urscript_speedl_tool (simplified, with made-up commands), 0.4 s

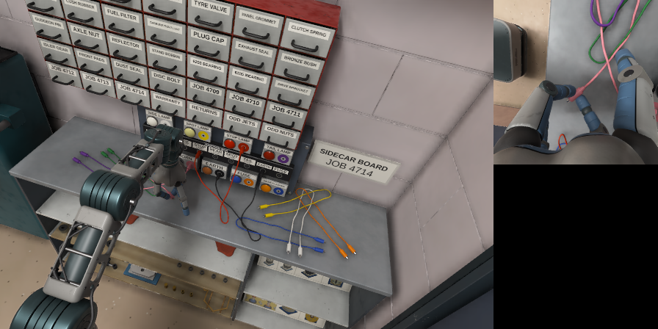R -147 881 707, 0 100 0, 74 0 67, 7, tips 0 -13 157, 97 0 156, 0 13 157, -98 0 156. Base. Camera 1644, 10 70 71, 99 -14 0

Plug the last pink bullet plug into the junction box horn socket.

speedl(in_tool([-0.007, -0.015, -0.001, 0.00, 0.00, -0.60]), a=5)
rq_move(255)
set_thumb([0.000, 0.000, 0.000])
set_index([0.000, 0.000, 0.000])
set_middle([0.000, 0.000, 0.000])
set_ring([0.000, 0.000, 0.000])
set_base([0.000, 0.000, 0.000])
